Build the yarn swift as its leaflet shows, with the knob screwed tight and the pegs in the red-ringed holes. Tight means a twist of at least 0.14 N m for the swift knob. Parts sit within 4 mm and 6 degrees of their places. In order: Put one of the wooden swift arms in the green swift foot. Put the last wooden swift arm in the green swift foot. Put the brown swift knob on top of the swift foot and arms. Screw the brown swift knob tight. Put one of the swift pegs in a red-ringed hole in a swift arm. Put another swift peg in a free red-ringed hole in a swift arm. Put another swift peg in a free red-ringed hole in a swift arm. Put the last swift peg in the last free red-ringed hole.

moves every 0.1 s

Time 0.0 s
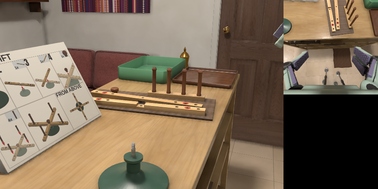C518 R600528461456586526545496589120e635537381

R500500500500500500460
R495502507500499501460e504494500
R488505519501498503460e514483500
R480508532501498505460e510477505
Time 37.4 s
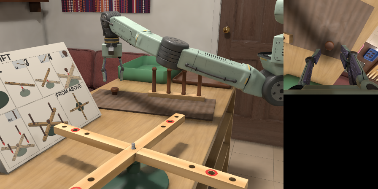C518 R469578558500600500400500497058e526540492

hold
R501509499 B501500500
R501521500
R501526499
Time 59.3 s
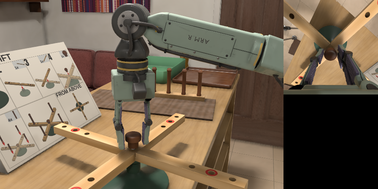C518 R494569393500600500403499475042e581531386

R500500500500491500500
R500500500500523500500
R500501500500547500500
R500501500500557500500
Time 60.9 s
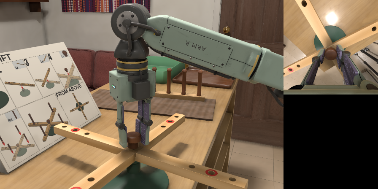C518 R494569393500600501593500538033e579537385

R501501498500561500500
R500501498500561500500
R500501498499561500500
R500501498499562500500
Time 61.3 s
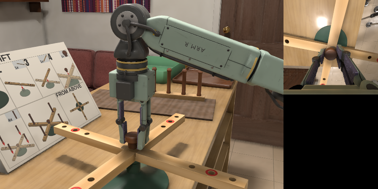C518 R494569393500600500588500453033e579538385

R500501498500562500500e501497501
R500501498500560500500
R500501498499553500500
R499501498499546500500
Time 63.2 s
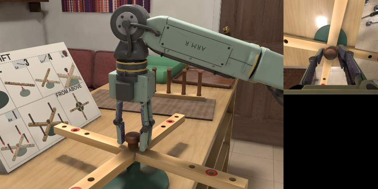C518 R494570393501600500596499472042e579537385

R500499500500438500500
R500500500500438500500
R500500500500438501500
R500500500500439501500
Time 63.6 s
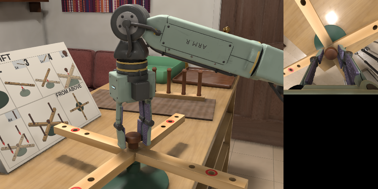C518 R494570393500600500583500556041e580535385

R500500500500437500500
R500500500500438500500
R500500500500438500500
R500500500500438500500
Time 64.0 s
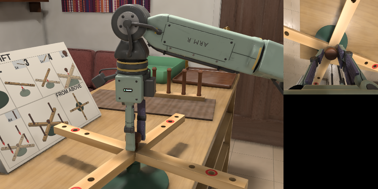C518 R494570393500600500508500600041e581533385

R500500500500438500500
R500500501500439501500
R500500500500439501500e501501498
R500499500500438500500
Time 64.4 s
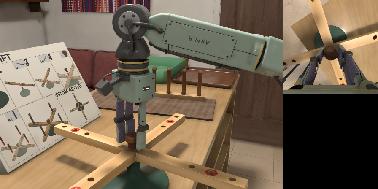C518 R494570393499600500429500570041e582532385

R500500500501437500500
R500500500500438500500e500498501
R500500499500440500500e499503500
R500500500500446500500
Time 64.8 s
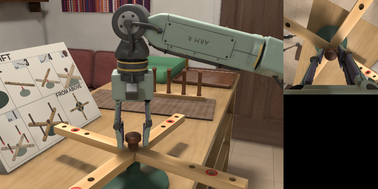C518 R494570393500600500400500491041e581532386

R500500500500458500485e499502500
R500499500500491500500
R500501500500524500500
R500501500500547500500
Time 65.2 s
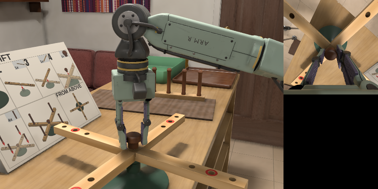C518 R494570393499600499401499490034e581533385

R500501500500557500500
R500501500500562500500
R500501500500562500500
R500501500500561500504
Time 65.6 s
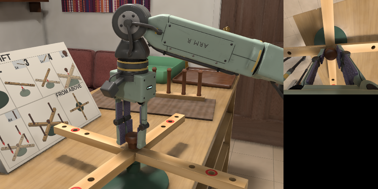C518 R494570393499600500428499569033e581535385

R500501500500562500500
R500501500500563500500
R501501500500563500500
R501501499500562500500
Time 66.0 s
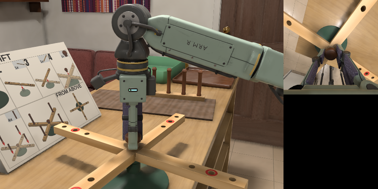C518 R494570393499600501508499600033e580536384

R501501499500562500500
R501501499499562500500
R501501499499562500500
R501501499499563499500
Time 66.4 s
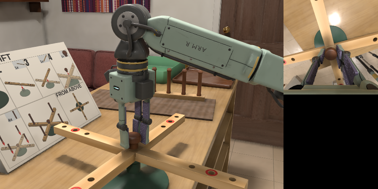C518 R494570393500600501582500557033e579538384

R501501498500563499500
R501501498500562500500
R500501498500562500500
R500501498499560500500e500495501
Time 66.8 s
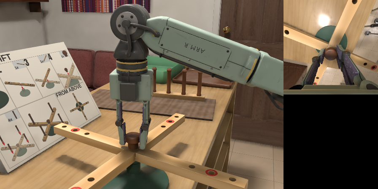C518 R494570393501600501596500473033e578539385

R500501498499561500500
R500501498500563500500
R500501498500562500500
R499501498500553500500
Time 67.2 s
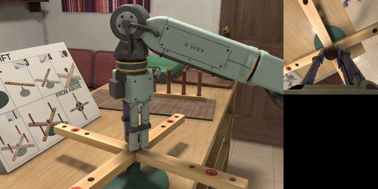C518 R494570393501600500542500409033e578538385

R499501498500545501500
R499501498500528501500
hold
hold
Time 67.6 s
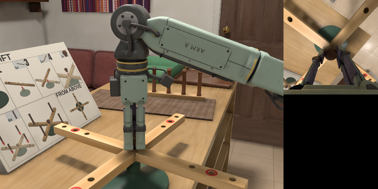C518 R494570393501600500510500400033e578539385

hold
R500500500500500500500
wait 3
R499501499500482500514
R499501498500463500508
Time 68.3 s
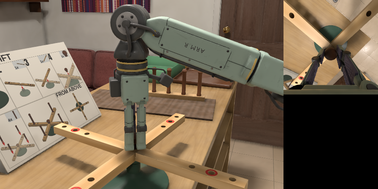C518 R494570393501600500526500403037e578539385

R499501498500448500500
R500500500500442500500
R500499501499438500500
R500499500500437500500
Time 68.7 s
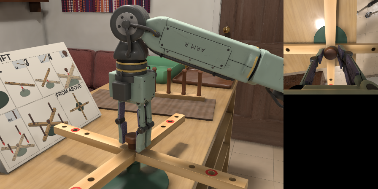C518 R494570393501600500588499453041e579538385

R500500500500437500500
R500501499500436500500
R500500500500438500500
R500500500500438500500
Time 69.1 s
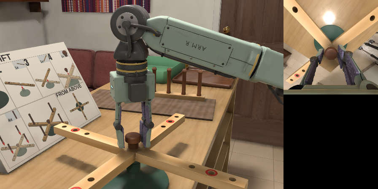C518 R494570393500600501592500540041e579536385

R500500500500436500500
R500500500500437500500
R500499500500437500500
R500500500500437500500
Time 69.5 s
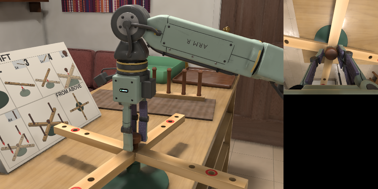C518 R494570393500600500526500597041e580535385

R500500500500436500500
R500500500500437500500
R500500500500437500500
R500500501500438500500
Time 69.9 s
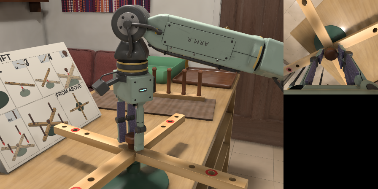C518 R494570393500600500440500580041e581532385

R500500500500437500500e501499500
R500499500500438500500e499503499
R500500500500436500500
R500500500500436500500
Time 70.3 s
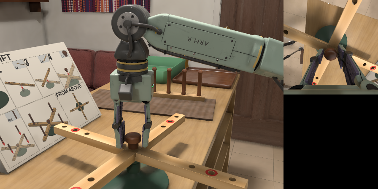C518 R494570393500600500400500505041e581532385

R500500500500436500500e500500501
R500500500500438500500e498504500
R500501500500445500500
R500500500500457500484
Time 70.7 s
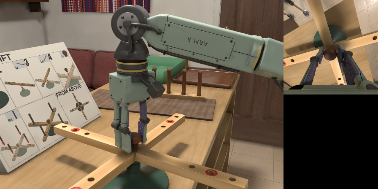C518 R494570393500600499429500430041e581532386

R500500500500489500500
R500500500500524500500
R500500499500548500500
R500500499500558500500
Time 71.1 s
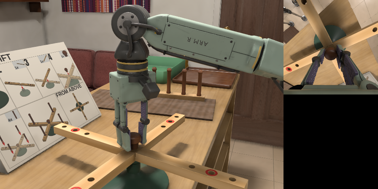C518 R494570393500600500409500459033e581533386

R500500499500562500500
R500500499500564500500
R500500499500563500500
R500500499500562500500
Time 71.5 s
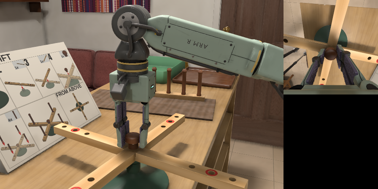C518 R494570393500600500411500546033e581535385

R500500499500563500500
R500500499500563500500
R500500499500563500500
R500500499500563500500
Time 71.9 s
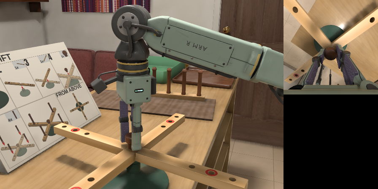C518 R494570393500600500480500598033e580536384

R500500499500562500500
R500500499500563500500
R500500499500563500500
R500500499500561500500
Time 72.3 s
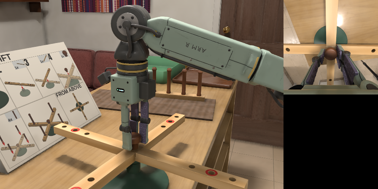C518 R494570393500600501563500578033e579538384

R500500499500563500500
R500500499500563500500
R500500499500556500500
R500500499500546500500e500496501
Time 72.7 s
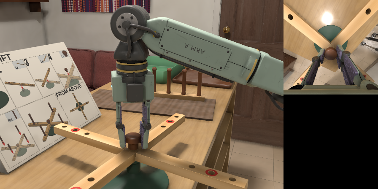C518 R494570393500600500600500506033e579539385

R500500499500527500500
hold
hold
hold
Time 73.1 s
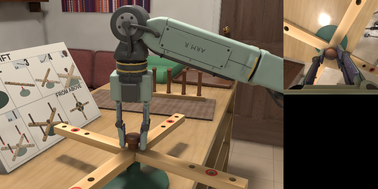C518 R494570393500600500599500490033e579538385

R500500499500508500500
R500500499500516500500
R500500499500520500500
R500500499500519500500
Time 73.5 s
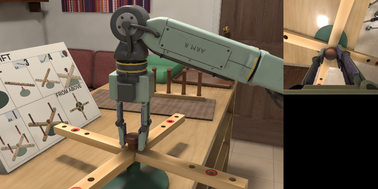C518 R494570393500600500595500468033e579538385

R500500499500519500500
R500500499500520500500
R500500499500520500500
R500500499500520500500
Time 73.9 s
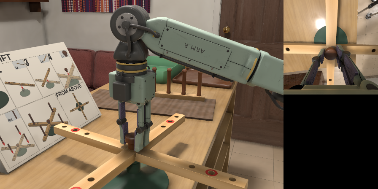C518 R494570393501600500582500443033e579539385

R500500499500520500500
R500500499500520500500
R500500499500519500500
R500500499500520500500
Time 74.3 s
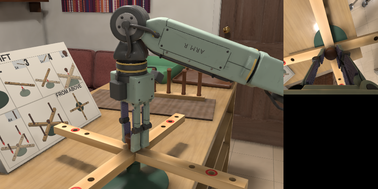C518 R494570393501600500563500422033e578539385

R500500499500520500500
R500500499500520500500
R500500499500519500500
R500500499500520500500
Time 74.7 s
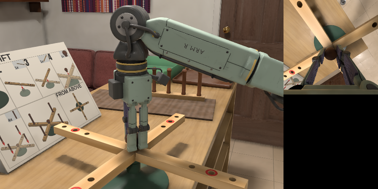C518 R494570393501600500538500408033e578539385

R500500499500520500500
R500500499500520500500
R500500499500520500500
R500500499500518500500
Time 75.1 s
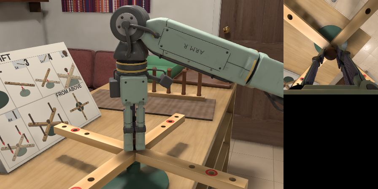C518 R494570393501600500510500401033e578540385

R500500499500512500500
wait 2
R500500499500499500514
R500500499500499500509
hold
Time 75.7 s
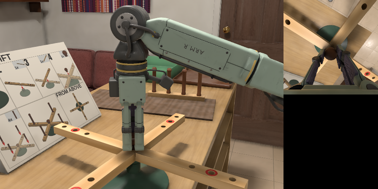C518 R494570393501600500503500400033e578540385

hold
hold
R500500500500500500500
R500500500
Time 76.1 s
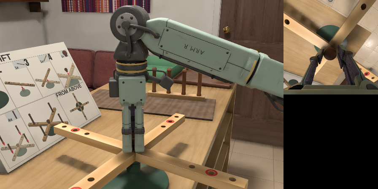C518 R494570393501600500503500400042e578540385

hold
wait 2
R500500500500484500500
R500500500500468500500
R500500500500455500500
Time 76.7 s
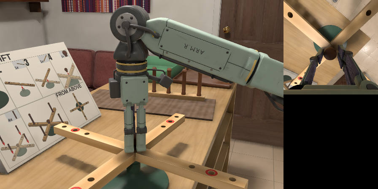C518 R494570393501600500525500403042e578539385

R500500500500448500500
R500500500500444500500
R500500500500443500500
R500500500500444500500
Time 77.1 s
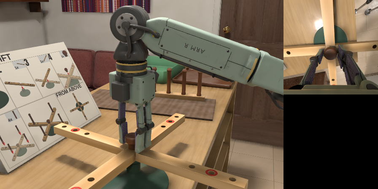C518 R494570393501600500585500447042e579539385

R500500500500444500500
R500500500500444500500
R500500500500443500500
R500500500500443500500
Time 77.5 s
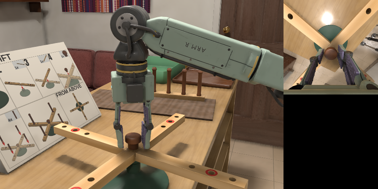C518 R494570393500600501597499524042e579537385

R500500500500445500500
R500500500500451500500
R500500500500459500484
R500499500500475500500
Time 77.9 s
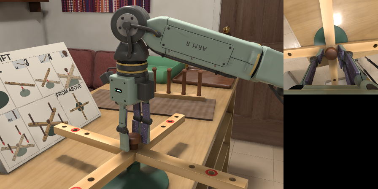C518 R494570393500600501559499581041e580536385

hold
hold
hold
hold
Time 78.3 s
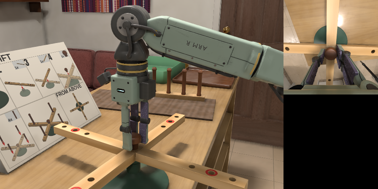C518 R494570393500600501552499585033e580536385

hold
R500500499500500500504
hold
hold
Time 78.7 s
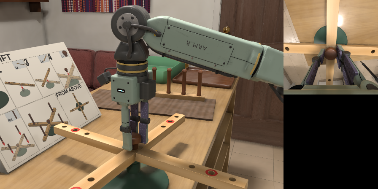C518 R494570393500600501552499585033e580536385

hold
hold
R500500499500508500500
R500500499500517500500
R500500499500521500500
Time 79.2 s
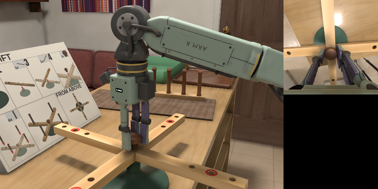C518 R494570393500600501564499577033e580536385

R500500499500521500500
R500500499500522500500
R500500499500522500500
R500500499500521500500
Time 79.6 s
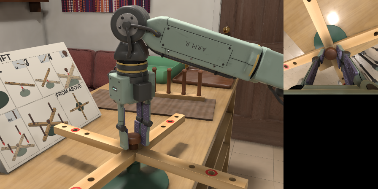C518 R494570393500600501584499554033e580537385

R500500499500521500500
R500500499500521500500
R500500499500521500500
R500500499500516500500
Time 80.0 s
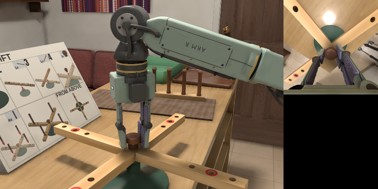C518 R494570393500600501596499528033e579537385

R500500499500511500500
R500500499500508500500
R500500499500507500500
R500500499500507500500
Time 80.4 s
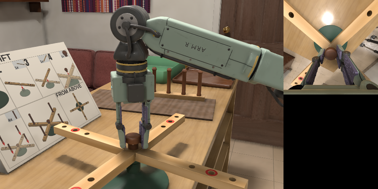C518 R494570393501600501599499517033e579537385

R500500499500508500500
R500500499500513500500
R500500499500518500500
R500500499500520500500
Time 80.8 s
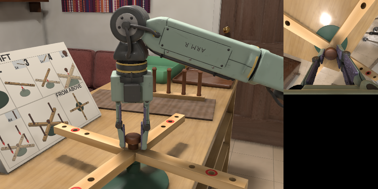C518 R494570393501600501600499497033e579538385

R500500499500521500500
R500500499500521500500
R500500499500521500500
R500500499500521500500
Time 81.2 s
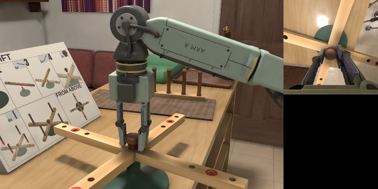C518 R494570393501600500595499468033e579538385

R500500499500522500500
R500500499500522500500
R500500499500522500500
R500500499500521500500
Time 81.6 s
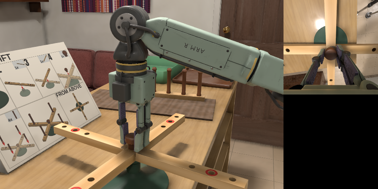C518 R494570393501600500581500441033e579538385

R500500499500521500500
R500500499500521500500
R500500499500521500500
R500499499500521500500
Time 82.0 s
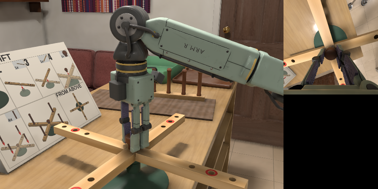C518 R494570393501600500560500420033e578539385

R500499499500522500500
R500499499500522500500
R500499499500522500500
R500499499500521500500
